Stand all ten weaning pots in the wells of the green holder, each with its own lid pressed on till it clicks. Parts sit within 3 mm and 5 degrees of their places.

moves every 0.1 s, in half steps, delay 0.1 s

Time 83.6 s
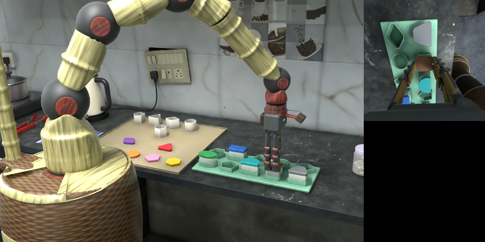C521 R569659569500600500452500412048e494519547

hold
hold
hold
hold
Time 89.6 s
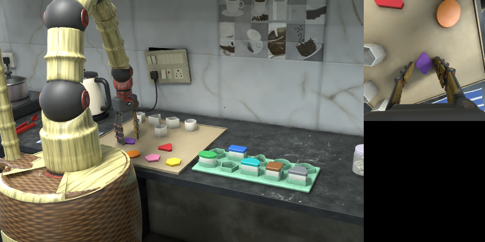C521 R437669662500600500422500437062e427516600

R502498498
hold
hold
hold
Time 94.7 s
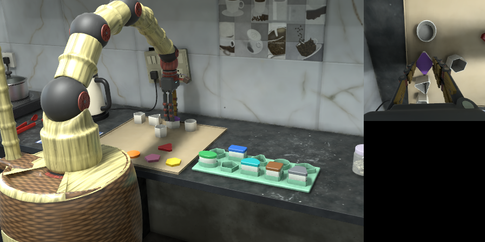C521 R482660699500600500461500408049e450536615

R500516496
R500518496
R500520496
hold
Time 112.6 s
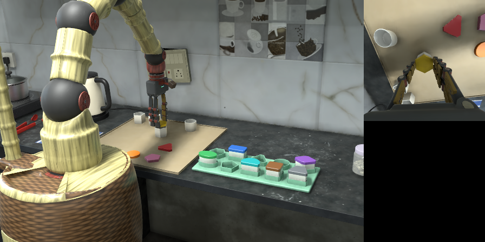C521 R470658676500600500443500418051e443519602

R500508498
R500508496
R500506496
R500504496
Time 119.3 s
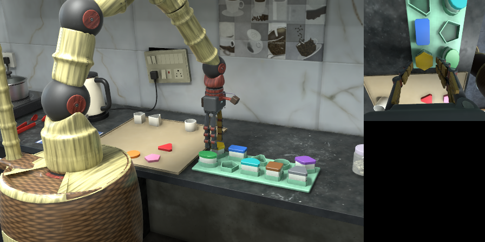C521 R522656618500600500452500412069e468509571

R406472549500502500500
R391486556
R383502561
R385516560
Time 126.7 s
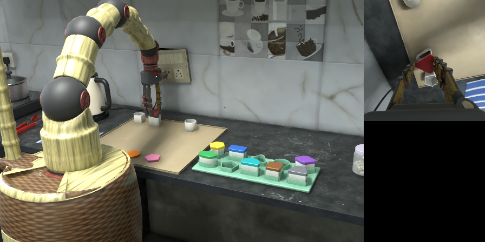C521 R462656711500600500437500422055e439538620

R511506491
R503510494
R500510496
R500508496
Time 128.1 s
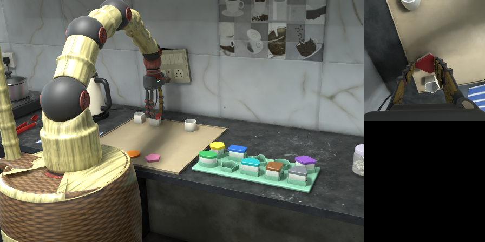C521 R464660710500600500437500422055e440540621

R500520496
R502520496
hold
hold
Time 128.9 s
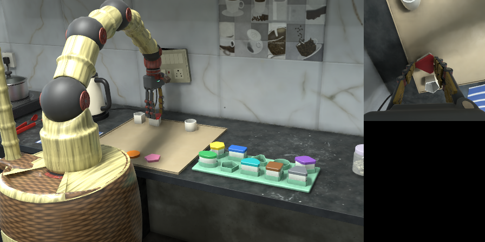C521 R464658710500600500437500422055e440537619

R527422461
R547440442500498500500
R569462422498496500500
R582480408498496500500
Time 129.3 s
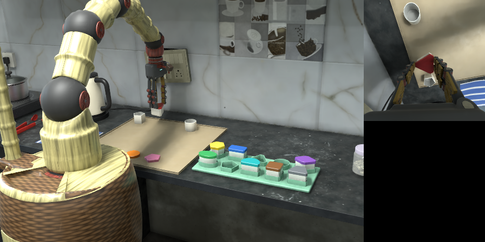C521 R471644702500600501438501422055e444524610

R587490400498496500500
R589494398498496500500
R589496398498494500500
R589498396
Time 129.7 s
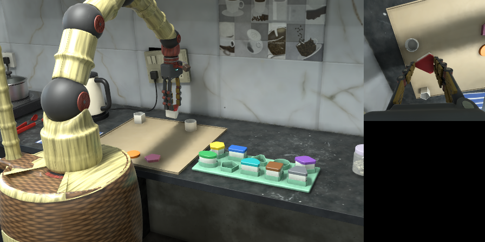C521 R490643681499600501440500420055e452516598

R589496398500496498500
R589496398500496498500
R589496398498494498500
R589496398
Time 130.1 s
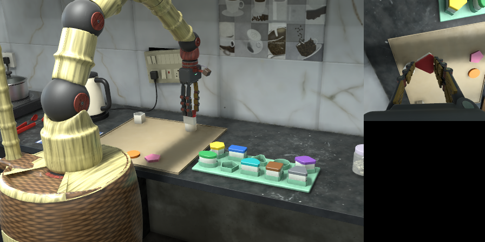C521 R508642659500600501443501418055e460511587

R589498398498496500500
R589496398500496500500
R589496398500494498500
R589496398
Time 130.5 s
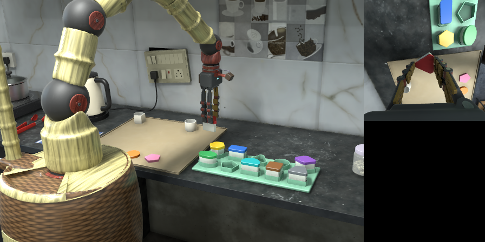C521 R527643637499600501446500416055e469510576

R589496400498496498500
R587498400498496500500
R586498404498494498500
R580500409
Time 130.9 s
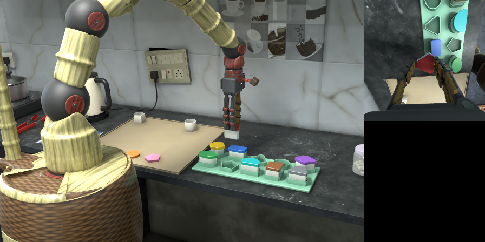C521 R546643616499600501449500414055e478511566

R567504422500496498500
R553510437500496498500
R536520457
R522528474498498498500
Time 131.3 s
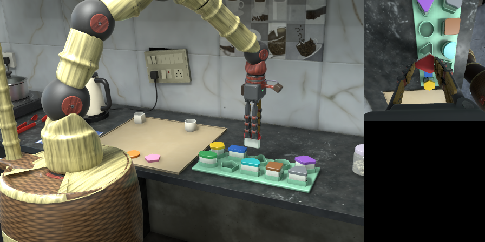C521 R560645600500600501452500412055e485514561

R509530487
R502526496
R498516498
R498508498
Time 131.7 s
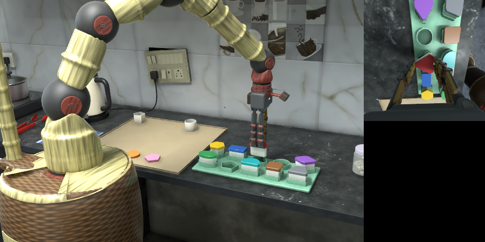C521 R563651598500600500452500412055e488517561

R498502498
hold
hold
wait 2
R496496500
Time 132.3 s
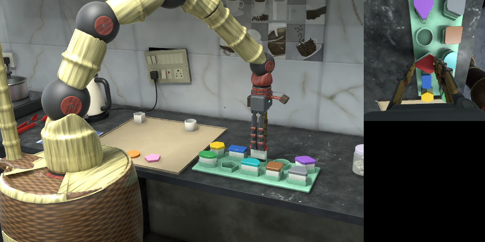C521 R563653597500600500452500412055e488518561

R494496503
hold
hold
hold
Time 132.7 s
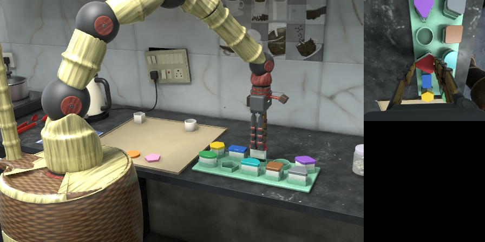C521 R562653598500600500452500412055e488518561

R496500498
R496504498
R496512498
R496516500
R496520500
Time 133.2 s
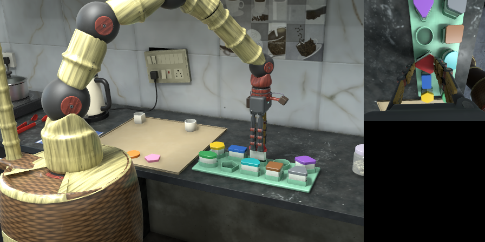C521 R562655598500600500452500412055e489519562

R498518500
R496514498
R496508498
hold
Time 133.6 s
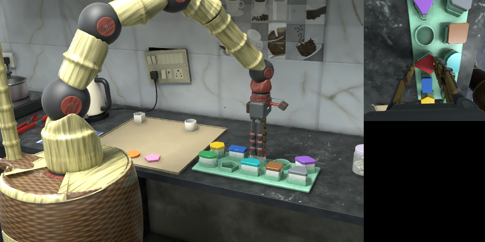C521 R562659598500600500452500412055e490521562

hold
R496500498500500500514
R496498498
hold
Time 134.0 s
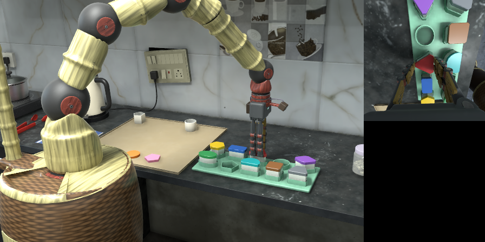C521 R562659598500600500452500412056e490521562

hold
R498494498
hold
hold
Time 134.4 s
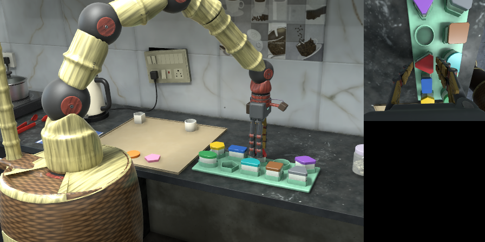C521 R562659598500600500452500412069e490521562

hold
R496488500
R494476501
R480466504
R461462510
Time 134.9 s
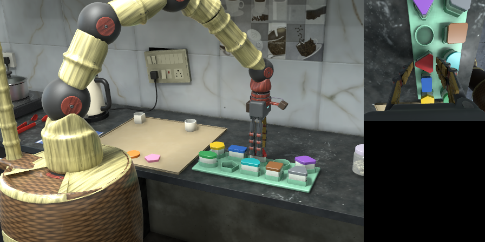C521 R561656598500600500452500412069e488518562

R427470519500502500500
R398480525
R376490529500504500500
R368494532
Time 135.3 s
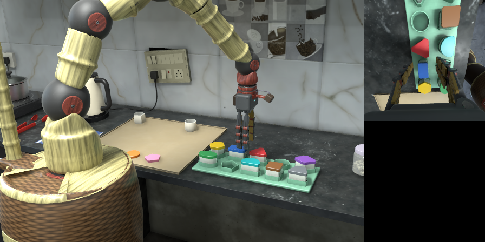C521 R545651602501600500451500413069e476509563

R366496532500504502500
R366496532
R364498532500502502500
R364498532500504502500
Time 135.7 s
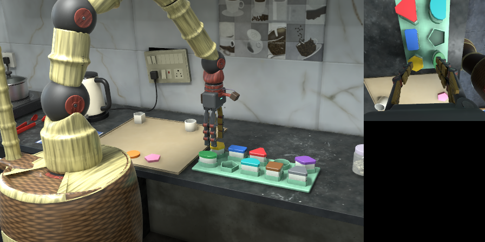C521 R516651610501600500449501414069e461502565

R364496532
R365496534500502502500
R364498532500504502500
R366502532
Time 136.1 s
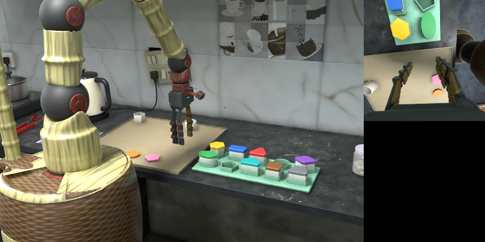C521 R488651617502600500447501415069e446498568

R368508532500502504500
R372518531500504504500
R382530529
R398536523502502504500
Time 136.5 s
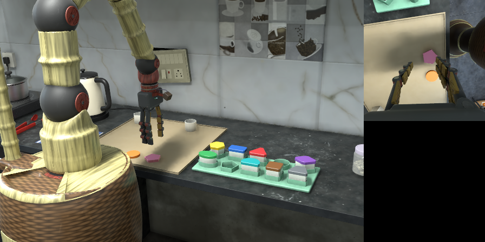C521 R460654625501600499444500417069e435499573

R423536517502502504500
R447532511
R470524507
R486514503
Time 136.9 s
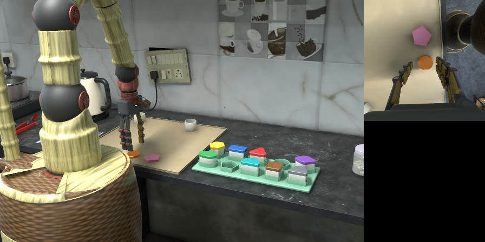C521 R445662628501600499443500418069e430502579

R496506500
hold
hold
hold
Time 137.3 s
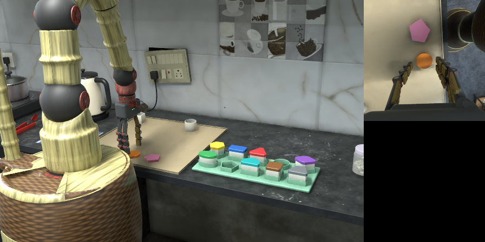C521 R444664629500600500443500418069e430503580

hold
hold
R504498496
hold
hold
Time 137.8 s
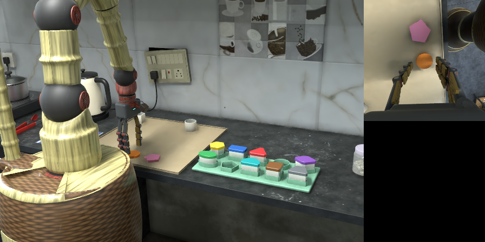C521 R444664629500600500443500418069e431503580

R502496498
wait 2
R500502498
R500508496500502500500
R500514496
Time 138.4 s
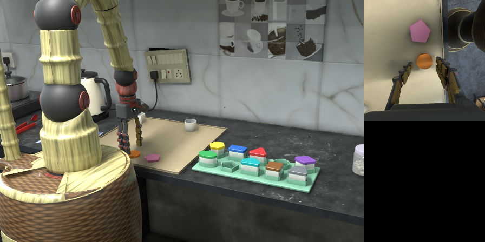C521 R444665629500600500443500418069e431504581

R500518498
R500518496
R500512496
hold
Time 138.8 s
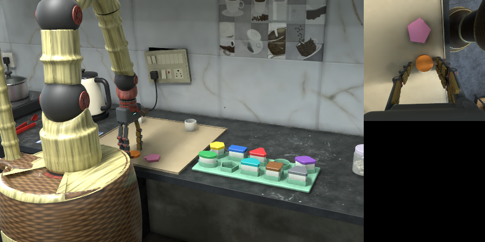C521 R444669629500600500443500418069e432506583

R502498498
hold
hold
R500496498500500500476
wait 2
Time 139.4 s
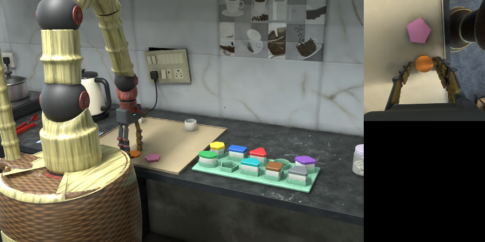C521 R444669629500600500443500418069e432507584

hold
hold
hold
hold
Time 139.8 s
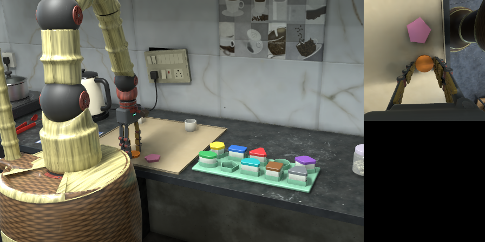C521 R444669629500600500443500418055e432507584

hold
hold
hold
R502484498
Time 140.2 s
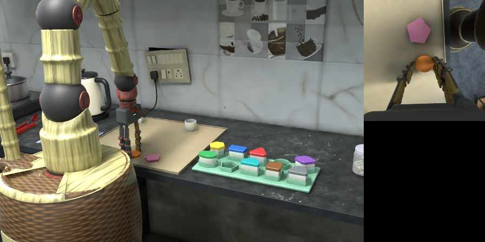C521 R444669629500600500443500418054e432507583

R504466504
R518442518500498500500
R533428535500496500500
R556428565500494500500
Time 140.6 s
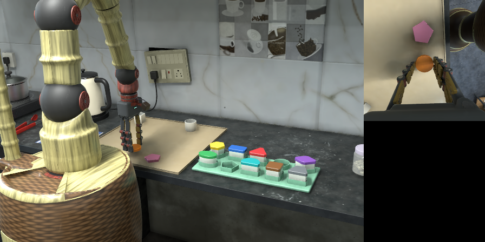C521 R448659633500600500444500417054e432501579

R574442586500492500500
R585464601500490500500
R588480605500490498500
R588490605502492498500
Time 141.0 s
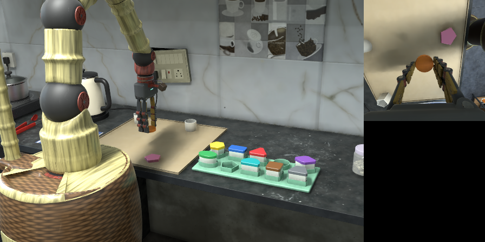C521 R465651653499600499449499414054e439505586

R588494605502492498500
R587498603502492498500
R587502601504490498500
R578506591504490500500
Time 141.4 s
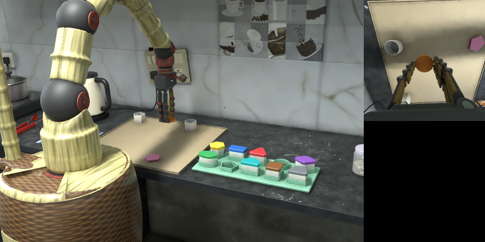C521 R483650675500600499455499411054e449517599

R569510578504492500500
R552514560504494498500
R536514541502496498500
R520510522
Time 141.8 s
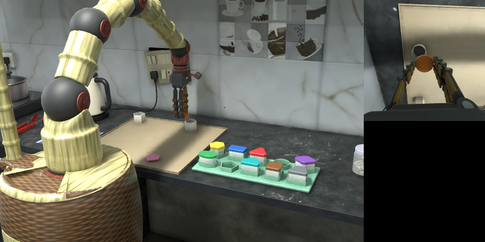C521 R495654689500600499459499409054e456530608

R509504509
R502502500
R500500496502498500500
hold
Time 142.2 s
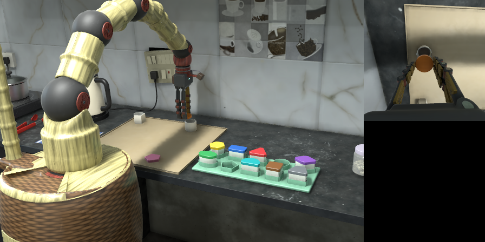C521 R496655691500600500460500408054e456531609

hold
hold
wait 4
R508496495
R513498491500502500500
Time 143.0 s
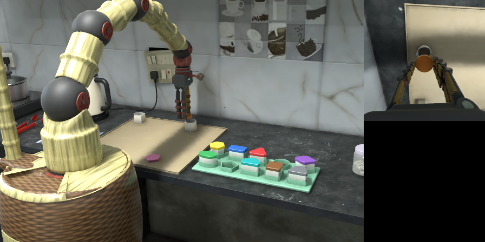C521 R497655691500600500460500408054e457531609

R521502488
R525506486
R519508488
R511508491
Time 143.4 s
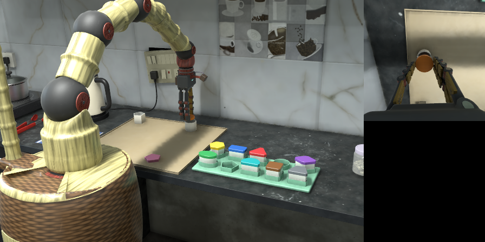C521 R501656689500600500460500409054e459533608

R506508495
R502508498
R500510496
R500508496
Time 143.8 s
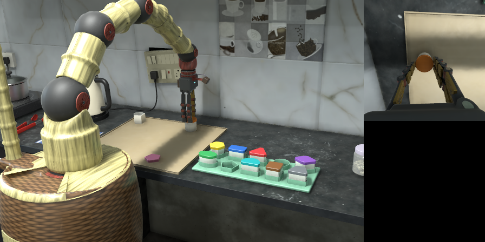C521 R502659688500600500460500409054e460534609

R500506496
R500502498
hold
hold
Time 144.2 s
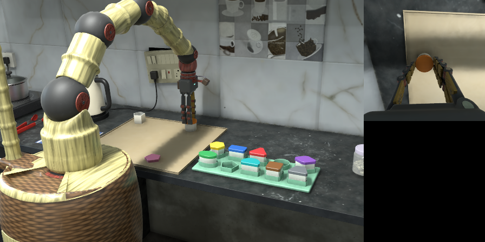C521 R502660688500600500460500409054e460535609

R500506496
R500510496
R500514496
R500518496
R500518496
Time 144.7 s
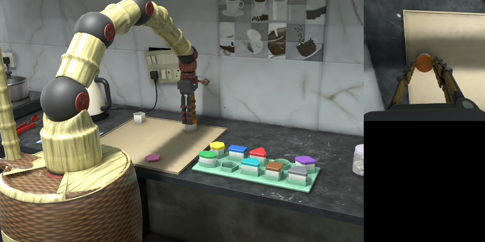C521 R502660688500600500460500409054e460535610

R500520496
hold
hold
R500496496
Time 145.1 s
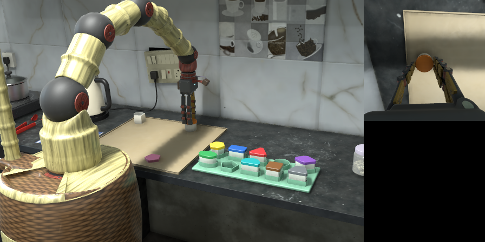C521 R502660688500600500460500409054e460536610

R499470494
R503438490
R510416481
R527422459
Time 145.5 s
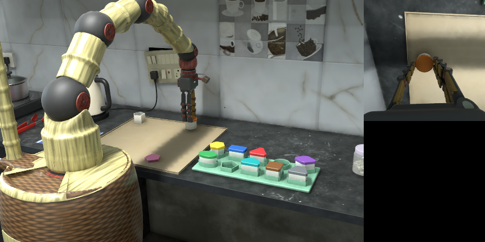C521 R503653688500600500460500409054e459528606

R545442438
R563464416
R575480401498502500500
R583490394
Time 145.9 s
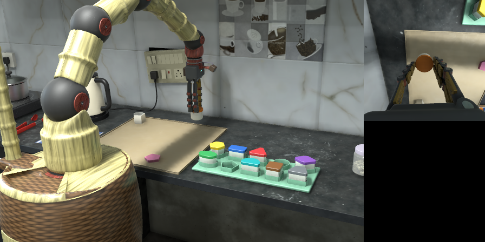C521 R513643673500600501459500409054e464520595

R583494392
R583496390
R583496390500502500500
R581496390
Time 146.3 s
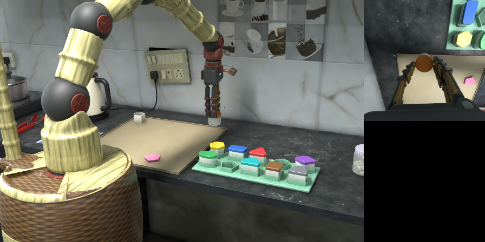C521 R531642651500600500459500409054e472515583

R581496390
R581498390
R581498392
R581496392
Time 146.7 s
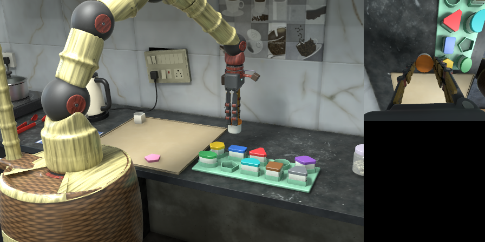C521 R548642627499600501458501409054e480514572

R581496392498502498500
R579496395
R577498399
R570504407
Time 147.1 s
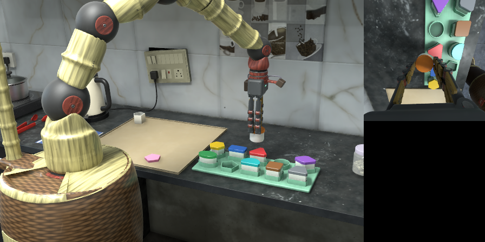C521 R566642604499600500457500410054e489516562

R559512420
R543520440
R528526459
R514528479
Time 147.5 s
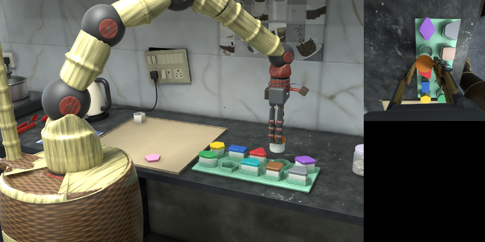C521 R578646589499600500457500410054e495521556

R505526491500502498500
R500518496
R498512498
hold
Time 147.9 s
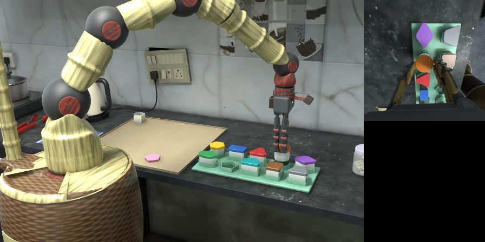C521 R579652587500600500457500410054e497524556

hold
hold
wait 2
R496496498
R494496501
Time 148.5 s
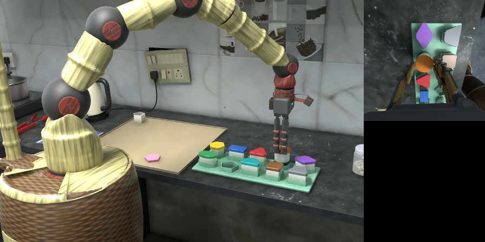C521 R579652587500600500457500410054e497524556

R494496501
hold
hold
R496500498
R496504498
